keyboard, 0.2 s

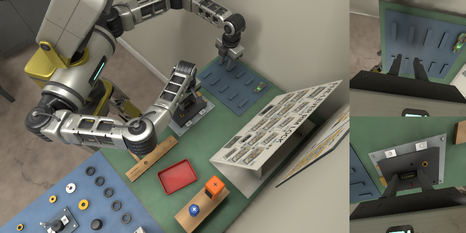R 0 847 514, 1 100 -1, -74 0 -67, 50. L 173 816 693, -1 100 1, 62 2 -78, 32. Base. Camera 896, -5 88 47, 100 6 0

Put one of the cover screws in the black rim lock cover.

R> a6 r15 s13 x9
